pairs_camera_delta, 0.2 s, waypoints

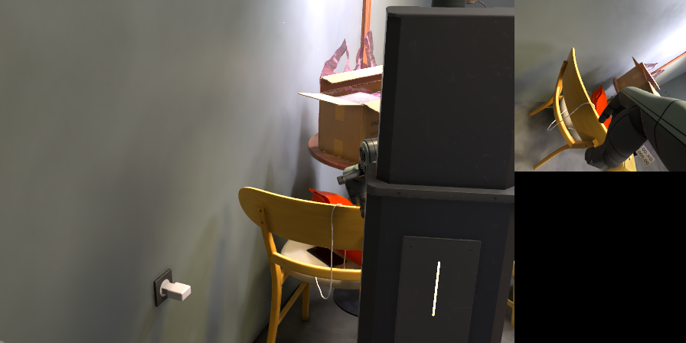R 284 94 1762, 17 84 51, -25 -47 85, 37, tips 20 16 149, 20 91 150, 8 53 90, -14 48 80. Camera 1539, -1 -93 -36

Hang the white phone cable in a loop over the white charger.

position x=-10 y=+0 z=+5 rotation rx=+3.2 ry=-6.1 rz=-6.5 grip=-11 thumb thumb_x=+0 thumb_y=+10 thumb_z=+0 index index_x=+0 index_y=-5 index_z=+0 middle middle_x=+0 middle_y=+0 middle_z=+0 ring ring_x=+0 ring_y=+0 ring_z=+0
